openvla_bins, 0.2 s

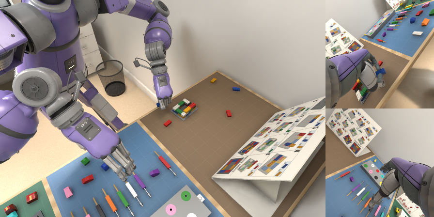R -124 116 478, 4 66 75, 85 37 -37, 96, tips 15 -12 123, 21 106 124, 4 106 125, -13 107 122. L -5 -13 828, 4 66 75, -28 -72 64, 4, tips 18 -32 107, 19 -59 108, 7 -44 68, -10 -40 60. Base. Camera 655, -4 -66 -75

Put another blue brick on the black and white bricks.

128 128 128 128 128 128 255 128 128 128 128 128 128 128 128 128 128 128 128 151 122 132 132 162 168 0 128 128 128 128 128 128 128 128 127 128 127 127 128 128 128
